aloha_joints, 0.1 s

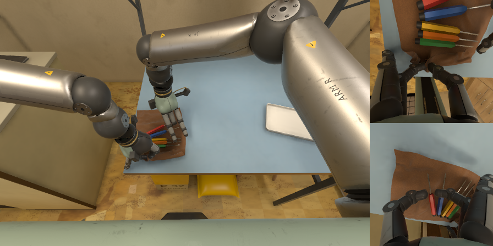R joints 102 -7 -116 73 -70 23 -39, 519 61 28, -8 -5 -100, -87 -48 9, 12, tips 0 -16 129, 23 99 133, 0 14 130, -23 100 132. L joints 104 42 -116 138 -60 -9 -81, 367 119 33, 7 -20 -98, 12 -97 21, 0, tips 0 0 143, 23 -84 143, 0 -16 145, -23 -86 142. Torso joints 679. Base. Camera 127 1 574, 57 -1 -82, -1 -100 0
[1.823, 0.733, -2.018, 2.410, -1.045, -0.163, -1.420, 0.00, 0.000, 0.000, 0.143, 0.023, -0.084, 0.143, 0.000, -0.016, 0.145, -0.023, -0.086, 0.142, 1.777, -0.119, -2.023, 1.282, -1.226, 0.399, -0.677, 0.10, 0.000, -0.016, 0.129, 0.023, 0.099, 0.133, 0.000, 0.014, 0.130, -0.023, 0.100, 0.132, 0.679, 0.000, 0.000, 0.000]

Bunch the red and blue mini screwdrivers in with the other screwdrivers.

[1.823, 0.734, -2.018, 2.411, -1.045, -0.163, -1.420, 0.00, 0.000, -0.021, 0.128, 0.023, -0.088, 0.139, 0.000, 0.018, 0.125, -0.023, -0.089, 0.139, 1.764, -0.145, -2.036, 1.242, -1.234, 0.423, -0.688, 0.09, 0.000, -0.016, 0.129, 0.023, 0.103, 0.129, 0.000, 0.014, 0.131, -0.023, 0.104, 0.128, 0.679, 0.000, 0.000, 0.000]
